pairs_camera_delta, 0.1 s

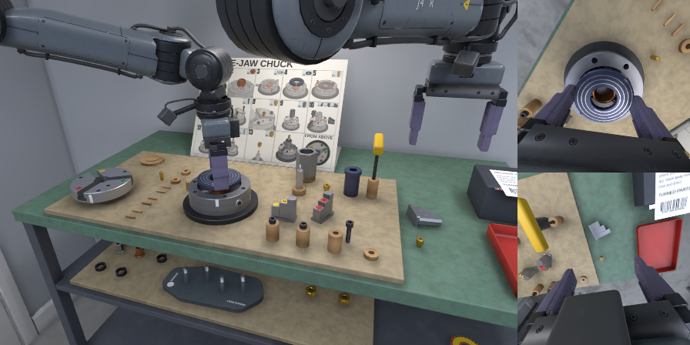R 314 -56 558, 2 90 43, 94 13 -31, 94. L -82 1 688, 3 90 43, -20 -42 89, 87. Base. Camera 382, -2 -90 -43

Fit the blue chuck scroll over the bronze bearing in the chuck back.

R: position x=+0 y=+0 z=+0 | L: position x=+0 y=+3 z=+1 rotation rx=+0.2 ry=+0.1 rz=-0.3 grip=-10
